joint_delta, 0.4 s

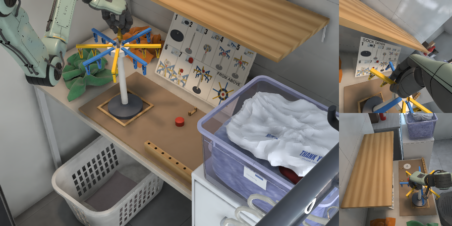R joints -53 19 105 -45 -108 59, 504 327 341, 9 -5 -99, 89 -45 11, 6, tips 19 43 148, 32 67 150, 9 68 149, -14 52 67. Torso joints 840. Camera 22 -1264 1437, 28 68 -68, 91 -41 -3

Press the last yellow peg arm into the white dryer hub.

R501495497504508507494t505530488i496484494m498487493r500500500
